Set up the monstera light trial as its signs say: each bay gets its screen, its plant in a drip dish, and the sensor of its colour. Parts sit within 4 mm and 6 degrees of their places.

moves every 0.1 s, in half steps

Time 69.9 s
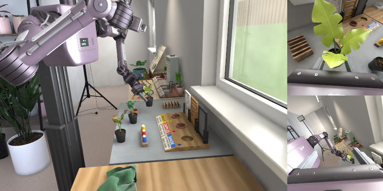C517 R487487467507507600592538491110e409513389 L506605567562563453440500420055e453495637

L573492433500508500500
L571494433500508498500
L571496433500506498500
L571498433500504500500
L573498433500504500500
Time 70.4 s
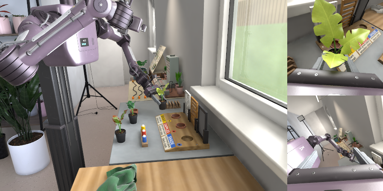C517 R487487467507507600592538491110e409513389 L527604548559563450435500424055e460505632

L573500435500506500500
L569504437
L560508444500504500500
L541512461
L524514478
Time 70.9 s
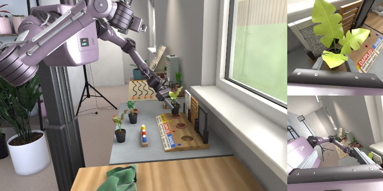C517 R487487466507507600592538491110e409513389 L543607534557563448432500426055e469516622

L507510492
L500502500
hold
L496498500
hold
L498504500
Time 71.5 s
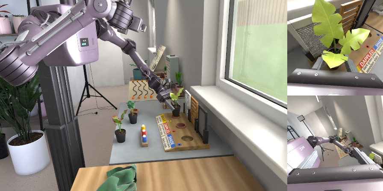C517 R487487467507507600592538491110e409513389 L544608533557563448433500426055e470518620

L496510500
L496514500
L498516502
L498520502
L496520500
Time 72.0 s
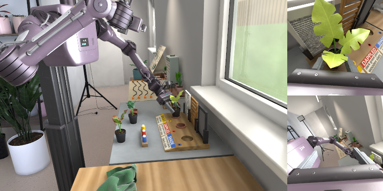C517 R487487466507507600592538491110e409513389 L544613533557563448433500426055e470521618

L498510500
hold
hold
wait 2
L498498502
L500498502
